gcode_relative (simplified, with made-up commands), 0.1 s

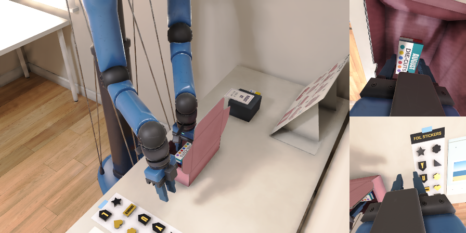R 464 -411 119, 21 0 -98, 0 -100 0, 30. L 377 -159 40, 4 0 -100, 100 -1 4, 60. Base. Camera 830 -914 937, -43 64 -64, 83 56 0

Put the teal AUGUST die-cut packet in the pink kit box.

T2 G91 G1 X0.0 Y0.0 Z0.0 A0.0 B0.0 C0.0 S71.8
